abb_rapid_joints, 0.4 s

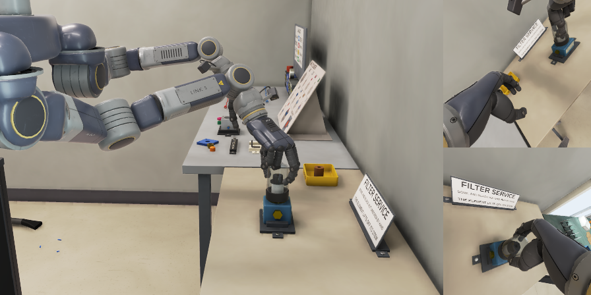R joints -65 76 57 45 -91 -89 70, 546 113 119, 0 1 -100, 70 -71 0, 42, tips 15 19 124, 24 76 125, 6 76 125, -10 43 56, -22 42 51. L joints 83 90 -82 90 102 -63 -19, 489 391 172, 0 0 -100, -91 42 0, 40, tips 15 -19 124, 24 -75 125, 6 -74 125, -10 -41 65, -22 -39 59. Torso joints 580. Base. Camera 401 -905 491, 1 96 -28, 100 -2 -1
T_ROB_R: MoveAbsJ [-65.0,75.9,57.1,45.0,-91.0,-88.9,70.1], vmax, fine, tool0;
T_ROB_R: g_MoveTo 42.3;
T_ROB_R: Set_thumb [14.7,18.8,124.2];
T_ROB_R: Set_index [24.1,75.8,125.2];
T_ROB_R: Set_middle [6.2,76.3,125.2];
T_ROB_R: Set_ring [-10.4,42.7,56.0];
T_ROB_R: Set_little [-22.0,41.8,50.8];
T_ROB_L: MoveAbsJ [82.7,90.4,-82.0,90.3,102.2,-62.7,-19.5], vmax, fine, tool0;
T_ROB_L: g_MoveTo 40.3;
T_ROB_L: Set_thumb [15.1,-19.2,124.3];
T_ROB_L: Set_index [23.8,-74.5,125.3];
T_ROB_L: Set_middle [6.0,-74.5,125.2];
T_ROB_L: Set_ring [-9.8,-40.6,65.4];
T_ROB_L: Set_little [-21.7,-39.1,59.1];
Set_torso [579.9];
Set_base [0.0,0.0,0.0];

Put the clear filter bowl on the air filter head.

T_ROB_R: MoveAbsJ [-54.4,83.0,56.6,20.3,-92.5,-101.9,99.0], vmax, fine, tool0;
T_ROB_R: g_MoveTo 44.5;
T_ROB_R: Set_thumb [15.3,16.8,124.2];
T_ROB_R: Set_index [24.2,77.4,125.3];
T_ROB_R: Set_middle [6.1,78.0,125.1];
T_ROB_R: Set_ring [-10.6,42.8,56.0];
T_ROB_R: Set_little [-21.6,41.8,50.8];
T_ROB_L: MoveAbsJ [82.8,90.4,-82.0,90.3,102.3,-62.7,-19.6], vmax, fine, tool0;
T_ROB_L: g_MoveTo 40.4;
T_ROB_L: Set_thumb [15.0,-19.1,124.3];
T_ROB_L: Set_index [23.8,-74.2,125.3];
T_ROB_L: Set_ring [-9.8,-40.6,65.2];
T_ROB_L: Set_little [-21.4,-39.2,58.8];
Set_base [0.0,0.1,0.0];
